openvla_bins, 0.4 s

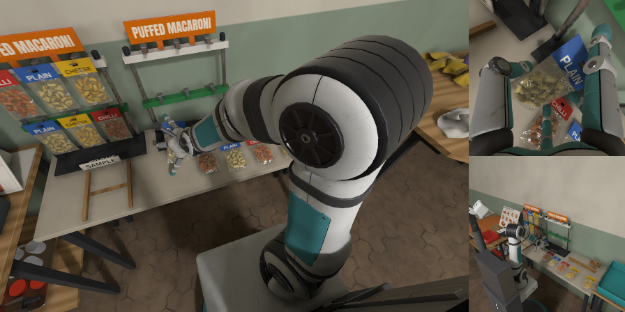R -207 -46 769, -45 -2 89, 88 -14 45, 83, tips 0 -49 146, 100 -32 140, 29 40 146, -29 40 147, -104 -34 137. Base. Camera 680, 0 -61 -79

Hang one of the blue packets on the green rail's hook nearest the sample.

132 105 131 183 123 143 110 128 128 128 128 128 128 128 128 128 128 128 128 128 128 128 128 128 128
